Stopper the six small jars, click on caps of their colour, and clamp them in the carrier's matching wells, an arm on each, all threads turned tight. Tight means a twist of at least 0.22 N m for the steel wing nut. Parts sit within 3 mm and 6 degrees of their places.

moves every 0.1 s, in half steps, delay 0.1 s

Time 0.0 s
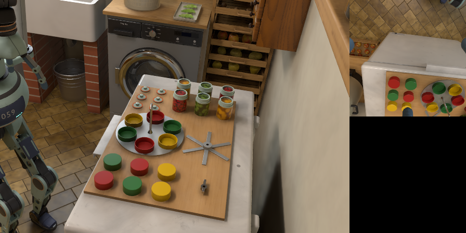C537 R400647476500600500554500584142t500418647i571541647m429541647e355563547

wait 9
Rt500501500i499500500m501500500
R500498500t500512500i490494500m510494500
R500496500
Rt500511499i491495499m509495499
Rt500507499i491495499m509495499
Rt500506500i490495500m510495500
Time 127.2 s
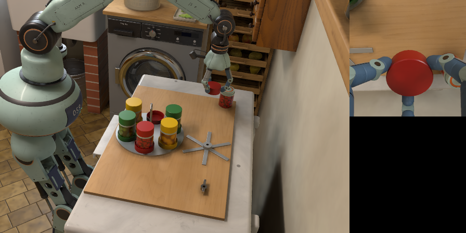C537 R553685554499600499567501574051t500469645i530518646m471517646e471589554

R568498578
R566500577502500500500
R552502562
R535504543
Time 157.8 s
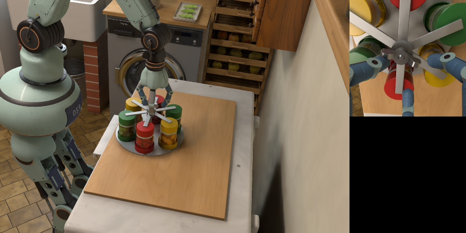C537 R497685516500600500585500447058t500465646i533519647m467519647e439563540

R547500532500470500500
R554502512500472500500
R546500487502472500500t500501499
R531500468502470500500
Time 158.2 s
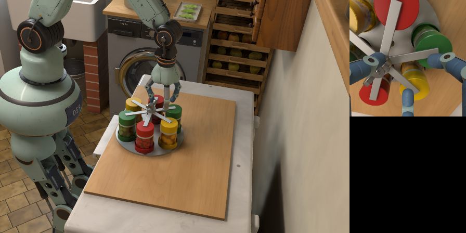C537 R507685521500600500595500467062t500459647i533519647m467519647e443565542

R507500459500470500500t500504499
R482502459500470500500
R460502477500470498500t500502500
R449500500500470498500
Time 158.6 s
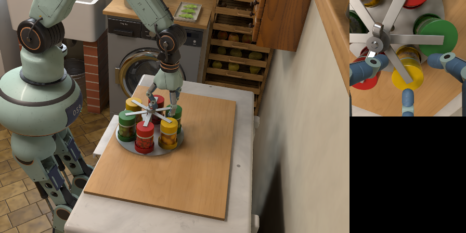C537 R507685514500600501599500489058t500464646i533519647m467519647e445567539

R453500528498470500500
R466500547498472500500t500497501
R489500558500470500500
R512500559500470502500t500497501
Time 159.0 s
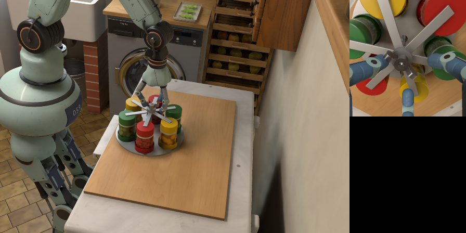C537 R498685520500600500599500512059t500463647i533519647m467519647e439563542

R533500546500470502500
R545502524502472500500
R545502500502472500500t500502499
R536500477500470500500t500503499
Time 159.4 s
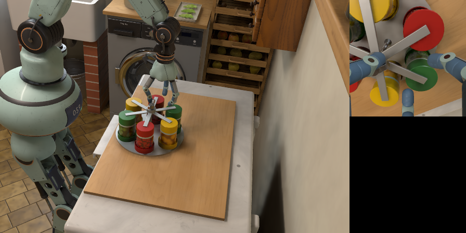C537 R505686528500600500594500534062t500459648i533519647m467519647e442564545

R514500462500470498500t500504499
R489502455500470498500
R465502467500470500500
R449502485500470500500
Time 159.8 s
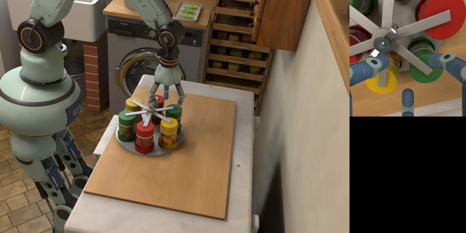C537 R506686521500600500584500554058t500465646i533519647m467519647e445566542

R445500511500470500500t500497500
R451500534500470500500t500497500
R469500551500470500500t500497500
R491500558500470500500
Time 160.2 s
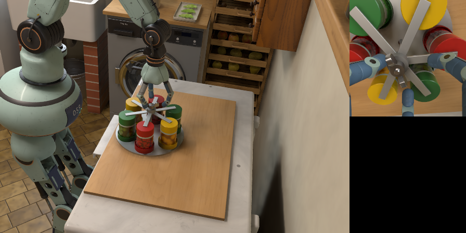C537 R495686525500600500569500572060t500462646i533519647m467519647e438562544

R516500550500472500500
R533500533500472500500t500501500
R541500509500470500500t500503500
R539500484500470500500
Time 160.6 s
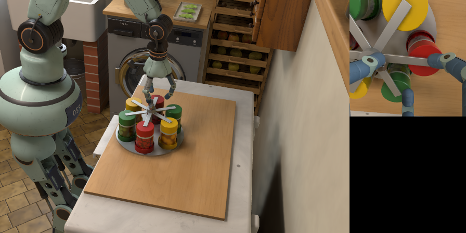C537 R499686534500600500551500586062t500459647i533519647m467519647e438562547

R522500464500470500500t500504500
R501502452500470500500
R480502458500470500500
R465500467500472500500t500505501i495497500m505497500
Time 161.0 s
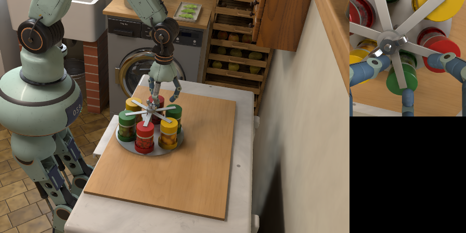C537 R502686526500600500531500595057t500465646i533519647m467519647e442564545

R473500480500484500500t500509501i490494500m511494500
R487500487t500501500i498499500m502498500
R495500489500500500500t500504499i495497499m506496499
R496500491t500504498i495497498m505497498
